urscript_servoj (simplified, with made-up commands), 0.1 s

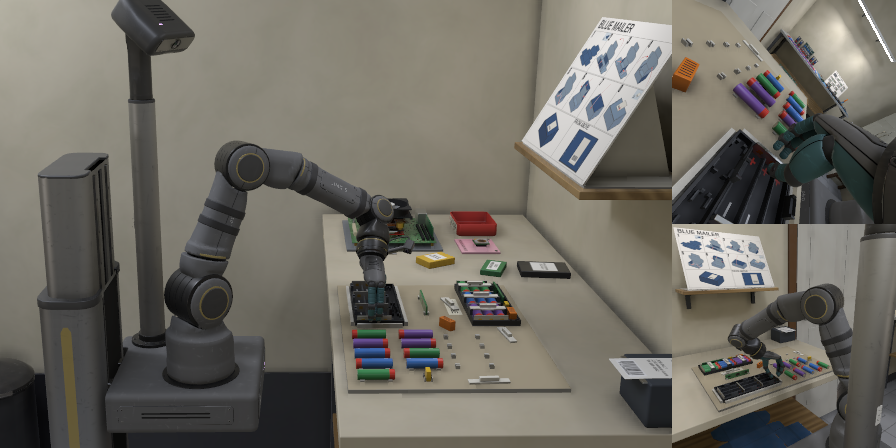R joints -41 15 -16 105 -32 87 128, 401 43 33, -5 -12 -99, -9 -99 12, 16, tips 12 25 104, 21 55 105, 5 52 106. Torso joints 386. Base. Camera 264 -1561 668, 3 96 -27, 100 -3 1
servoj([-0.7070, 0.2695, -0.2826, 1.8289, -0.5627, 1.5190, 2.2364])
rq_move(205)
set_thumb([0.012, 0.025, 0.104])
set_index([0.021, 0.055, 0.105])
set_middle([0.005, 0.052, 0.106])
set_torso([0.386])
set_base([0.000, 0.000, 0.0000])

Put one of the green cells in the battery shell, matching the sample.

servoj([-0.7068, 0.2702, -0.2826, 1.8268, -0.5626, 1.5202, 2.2353])
rq_move(213)
set_thumb([0.012, 0.027, 0.104])
set_index([0.020, 0.053, 0.105])
set_middle([0.005, 0.053, 0.106])
set_base([0.000, 0.000, -0.0004])
